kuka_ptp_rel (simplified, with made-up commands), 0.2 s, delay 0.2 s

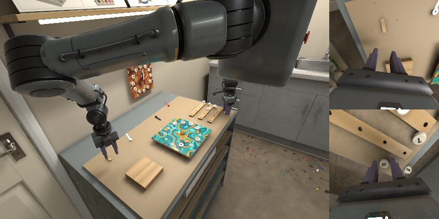R joints 57 76 -122 120 -31 -34 -101, 178 -364 35, 0 0 -100, 61 -79 0, 36. L joints 83 50 -121 93 -55 -6 -69, 451 338 103, 0 0 -100, -36 -93 0, 36. Torso joints 767. Base. Camera -86 584 633, 55 -66 -52, -79 -61 -7

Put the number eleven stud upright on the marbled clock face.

R: GRIP(0.3)
